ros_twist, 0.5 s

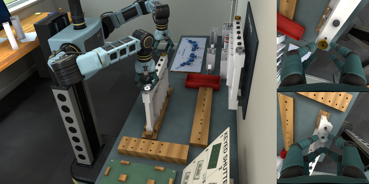R 438 -185 253, -3 8 -100, -94 -33 1, 21, tips 18 -18 130, 19 19 131, -19 5 126, -19 -5 125. L 431 156 254, -5 8 -100, -86 -51 0, 36, tips 18 26 131, 19 -26 131, -19 -26 131, -19 26 131. Base. Camera 733 -1052 834, -30 77 -56, 95 30 -10

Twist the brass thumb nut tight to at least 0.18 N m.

right_twist: {linear: {x: 0.009, y: 0.000, z: 0.000}, angular: {x: 0.01, y: -0.01, z: -0.48}}
right_gripper: {position: 0.006}
right_thumb: {thumb_x: 0.000, thumb_y: 0.000, thumb_z: 0.000}
right_index: {index_x: 0.000, index_y: 0.000, index_z: 0.000}
right_middle: {middle_x: 0.000, middle_y: 0.000, middle_z: 0.000}
right_ring: {ring_x: 0.000, ring_y: 0.000, ring_z: 0.000}
left_twist: {linear: {x: 0.000, y: 0.000, z: 0.000}, angular: {x: 0.00, y: 0.00, z: 0.00}}
left_gripper: {position: 0.036}
left_thumb: {thumb_x: 0.000, thumb_y: 0.000, thumb_z: 0.000}
left_index: {index_x: 0.000, index_y: 0.000, index_z: 0.000}
left_middle: {middle_x: 0.000, middle_y: 0.000, middle_z: 0.000}
left_ring: {ring_x: 0.000, ring_y: 0.000, ring_z: 0.000}
cmd_vel: {linear: {x: 0.000, y: 0.000}, angular: {z: 0.000}}
